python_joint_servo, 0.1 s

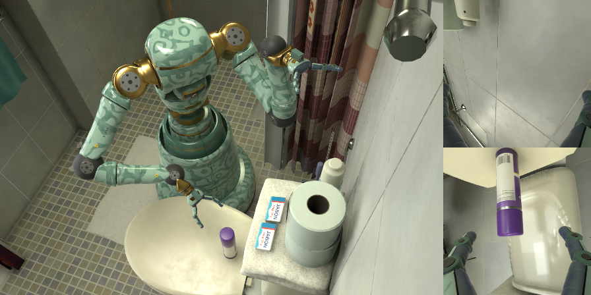R joints 54 55 -85 120 -7 -47 -14, 422 -104 169, 74 32 -60, -38 92 1, 80, tips 0 -45 96, 0 45 97. L joints 67 10 1 138 0 -98 -81, 453 217 619, 98 15 9, -15 99 -8, 83, tips 0 64 87, 0 -64 87. Torso joints 167. Camera 951 -214 1284, -55 18 -82, 43 90 -9
right.servo_j([0.938, 0.956, -1.483, 2.099, -0.115, -0.818, -0.237])
right.gripper.move(0.080)
right.move_thumb(0.000, -0.045, 0.096)
right.move_index(0.000, 0.045, 0.097)
left.servo_j([1.168, 0.176, 0.026, 2.413, -0.005, -1.706, -1.412])
left.gripper.move(0.083)
left.move_thumb(0.000, 0.064, 0.087)
left.move_index(0.000, -0.064, 0.087)
torso.move(0.167)

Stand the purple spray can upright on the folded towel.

right.servo_j([0.904, 0.906, -1.485, 1.969, -0.136, -0.763, -0.223])
